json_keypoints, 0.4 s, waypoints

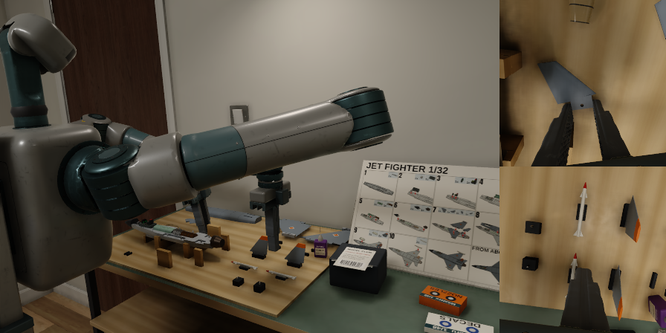R 493 -277 889, 0 0 -100, 100 -1 0, 0. L 622 81 824, 5 -16 -99, 97 26 0, 29. Base. Camera -350 -816 1315, 80 57 -20, 57 -82 -6
{"right": {"points": [492.5, -277.1, 1009.1, 482.6, -277.1, 889.1, 502.6, -277.3, 889.1]}, "left": {"points": [616.5, 100.3, 941.9, 645.8, 87.1, 823.7, 598.1, 74.1, 823.6]}, "base": [0.0, 0.0, 0.000]}

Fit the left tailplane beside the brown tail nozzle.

{"right": {"points": [492.5, -277.2, 1009.0, 482.6, -277.2, 889.0, 502.6, -277.3, 889.0]}, "left": {"points": [616.5, 100.0, 969.4, 644.4, 86.2, 851.3, 599.7, 74.1, 851.2]}, "base": [0.0, -0.1, 0.000]}
